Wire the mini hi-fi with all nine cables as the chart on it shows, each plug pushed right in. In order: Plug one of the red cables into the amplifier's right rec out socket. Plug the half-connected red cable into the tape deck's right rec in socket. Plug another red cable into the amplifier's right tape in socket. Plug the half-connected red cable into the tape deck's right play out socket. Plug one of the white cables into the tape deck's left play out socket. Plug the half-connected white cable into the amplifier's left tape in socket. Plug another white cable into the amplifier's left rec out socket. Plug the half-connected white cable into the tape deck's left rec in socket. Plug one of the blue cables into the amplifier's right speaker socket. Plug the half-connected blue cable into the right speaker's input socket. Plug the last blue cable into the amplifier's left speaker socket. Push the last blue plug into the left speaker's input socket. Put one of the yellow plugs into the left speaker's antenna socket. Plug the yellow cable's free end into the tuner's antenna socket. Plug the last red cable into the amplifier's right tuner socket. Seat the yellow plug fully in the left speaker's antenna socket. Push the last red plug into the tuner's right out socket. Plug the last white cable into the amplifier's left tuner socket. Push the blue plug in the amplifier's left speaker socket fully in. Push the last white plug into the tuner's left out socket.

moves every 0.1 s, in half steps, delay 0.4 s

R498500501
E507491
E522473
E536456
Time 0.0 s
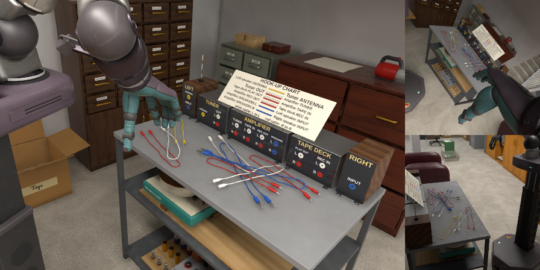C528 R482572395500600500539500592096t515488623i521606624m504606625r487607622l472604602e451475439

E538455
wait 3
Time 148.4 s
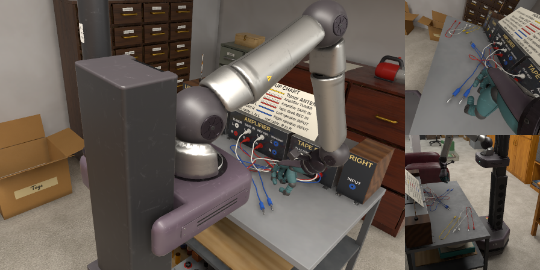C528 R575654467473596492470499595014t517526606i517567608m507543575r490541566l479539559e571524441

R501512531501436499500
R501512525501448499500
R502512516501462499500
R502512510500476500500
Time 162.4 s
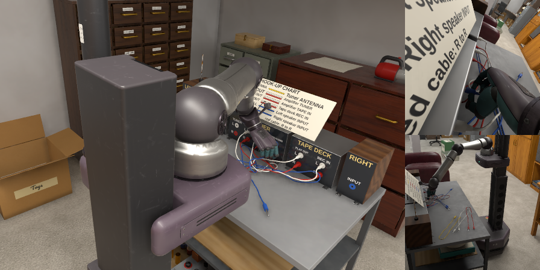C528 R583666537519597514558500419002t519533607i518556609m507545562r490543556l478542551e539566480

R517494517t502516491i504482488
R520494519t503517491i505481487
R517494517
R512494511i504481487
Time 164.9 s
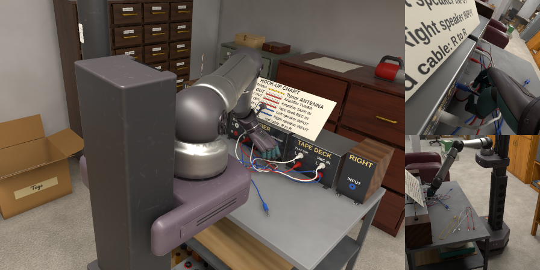C528 R582666537521596520569500427009t518530606i518564608m506543574r490542564l479539559e539559480

R497492494t499496500i499503500
R494484489500498500500
R485470475500490500500t500498500
R476460458500478500500
R465454436500460500500
R457452415500442500500
R452458399500430500500
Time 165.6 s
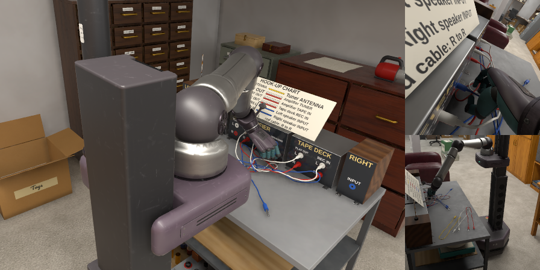C528 R582666536521596520569500428013t517527606i517567608m506543574r490540566l479539559e539557480

R451466392499422501500
R451476392499422501500
R454484398497424503500e444426480
R458488402497428503500e457446484
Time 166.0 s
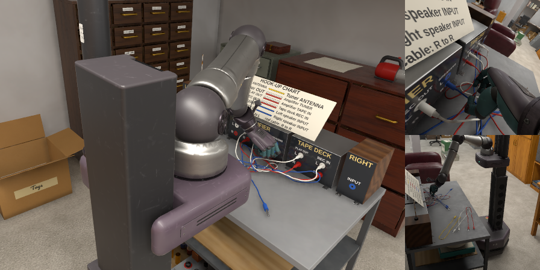C528 R578660530518596522578500438014t517527606i517567608m506543574r490540566l479539559e538541477

R460492406496430502500e490460479
R462494409496430502500
R463496412499426501500
R461494416500422503500
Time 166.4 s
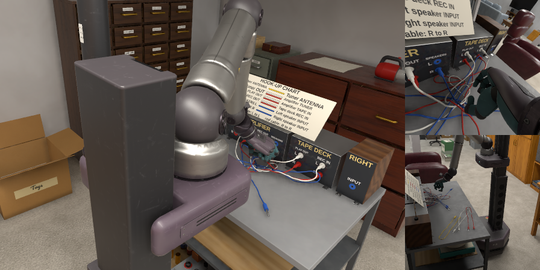C528 R570654514507596529598499480014t517527606i517567608m506543574r490540566l479539559e531524472

R461494419501416501500
R463492423501414501500
R467494430501412501500
R473496436501412501500
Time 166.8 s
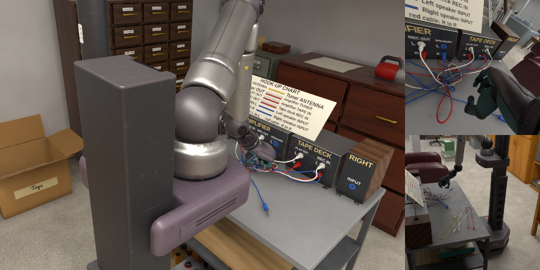C528 R564654499496596527598499518014t517527606i517567608m506543574r490540566l479539559e534518468

R480498442501412501500
R486498448501412501500
R490500455500412500500e566500428
R498500462501410499500e552500437
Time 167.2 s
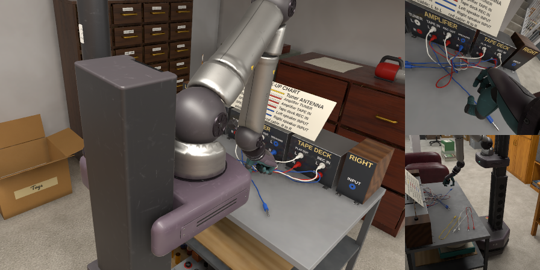C528 R559653488486596523584500554014t517527606i517567608m506543574r490540566l479539559e550517458

R502502469501410499500e540504452
R509504476501410499500
R514506483500412497500
R517508488500412497500
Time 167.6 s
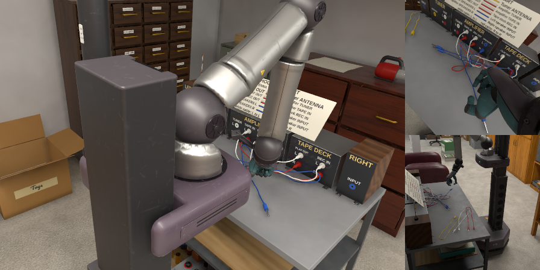C528 R554653478475596512545500590014t517527606i517567608m506543574r490540566l479539559e562516446

R520508494499412499500
R521508498499412499500
R523510502499412499500
R524510506499412499500
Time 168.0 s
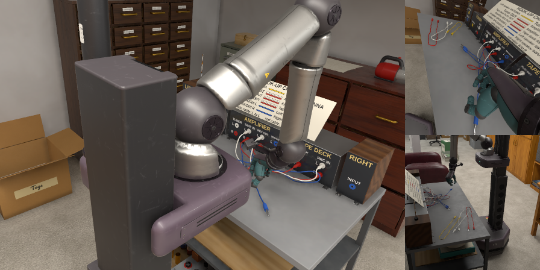C528 R555653474473596500498499600014t517527606i517567608m506543574r490540566l479539559e567517440

R523512508499412499500
R524512509499412499500
R524512509500416500500
R523514508500420500500
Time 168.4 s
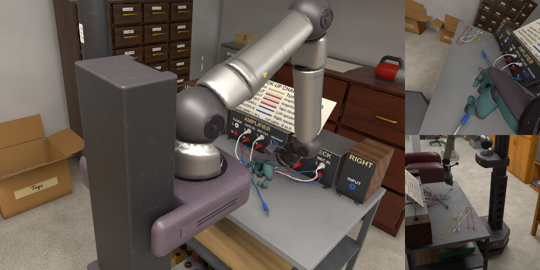C528 R558654474477597488452499588014t517527606i517567608m506543574r490540566l479539559e565521447

R520516505500432500500
R517516505500442500500
R511516503500458500500
R507516501500472500500
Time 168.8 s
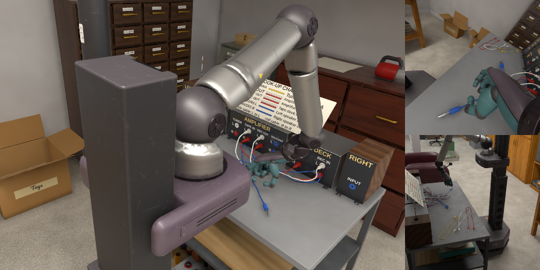C528 R563656475486597479417500556014t517527606i517567608m506543574r490540566l479539559e561528457

hold
R501506499
hold
hold
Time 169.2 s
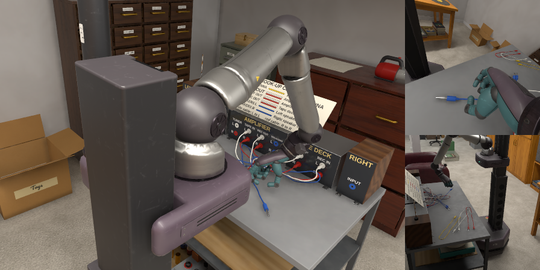C528 R566659476493597475403500524014t517527606i517567608m506543574r490540566l479539559e558535463

hold
R501506490503498500500
R502512480506498497500
R502524466510496498500
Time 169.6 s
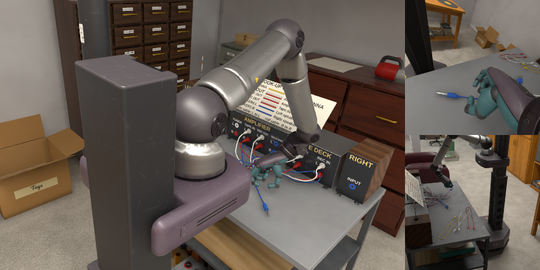C528 R566661476495597475402500518014t517527606i517567608m506543574r490540566l479539559e558537464

R503532456514496497500
R502542452516496498500
R503548453516496498500
R502550463513498498500
R501546476
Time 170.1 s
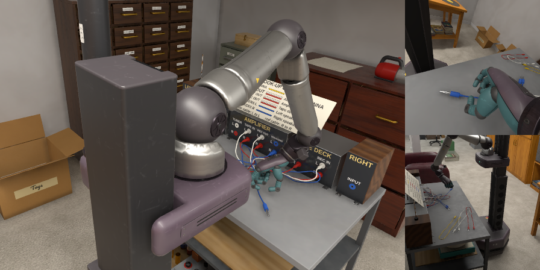C528 R567662474496597477401500517014t517527606i517567608m506543574r490540566l479539559e559537463

R500534486
R500522494
hold
hold
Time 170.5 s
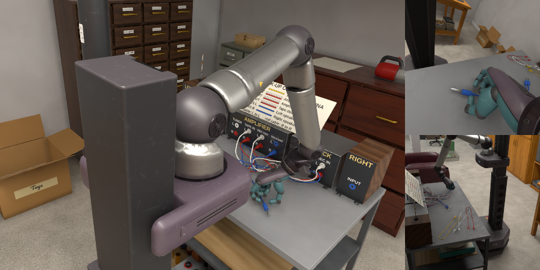C528 R567670468497599485401500515014t517527606i517567608m506543574r490540566l479539559e564540460

R500504497
Rt500499501
hold
hold
R500506497t500504501i501495501
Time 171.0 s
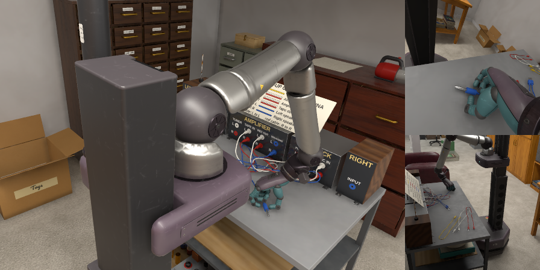C528 R567674466498599486401500515014t517527606i517567607m506543574r490540566l479539559e565543460

R500508497
Ri500495500
Ri500495500
Rt500502501
R497508497t500498501i501496501
Ri500496501
Ri500496501
